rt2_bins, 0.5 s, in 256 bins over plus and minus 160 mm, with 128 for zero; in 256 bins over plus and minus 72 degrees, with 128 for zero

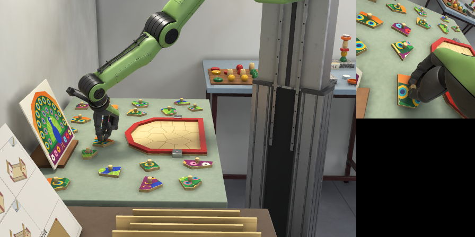R 384 -454 808, 8 -12 -99, -99 -15 -6, 6, tips 15 35 125, 24 57 126, 6 54 126, -10 40 66. Base. Camera 1446 609 1404, -77 -54 -34, -58 81 1

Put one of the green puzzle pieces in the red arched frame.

0 128 129 159 126 132 131 255 128 128 128 128 128 128 128 128 128 128 128 125 128 128 128
